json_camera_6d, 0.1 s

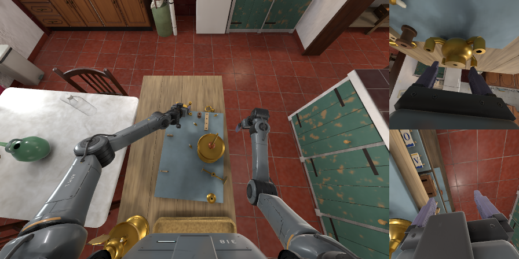R 331 3 854, 0 36 93, 100 0 0, 94. L -75 -155 877, 19 -43 88, -97 -24 9, 72. Base. Head 0 69. Camera 853, 0 -36 -93
{"right": {"position": [0.331, 0.003, 0.854], "rotation": [-0.001, -0.932, 0.363, 1.000, -0.001, 0.000], "gripper": 0.094}, "left": {"position": [-0.075, -0.155, 0.877], "rotation": [-0.170, 0.872, 0.459, -0.966, -0.239, 0.095], "gripper": 0.072}, "base": [0.000, 0.000, 0.000], "head": [-0.001, 1.199]}

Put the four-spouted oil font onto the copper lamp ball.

{"right": {"position": [0.331, 0.003, 0.854], "rotation": [-0.001, -0.932, 0.363, 1.000, -0.001, 0.000], "gripper": 0.094}, "left": {"position": [-0.074, -0.156, 0.889], "rotation": [-0.170, 0.872, 0.459, -0.967, -0.239, 0.094], "gripper": 0.072}, "base": [0.000, 0.000, 0.000], "head": [0.001, 1.198]}
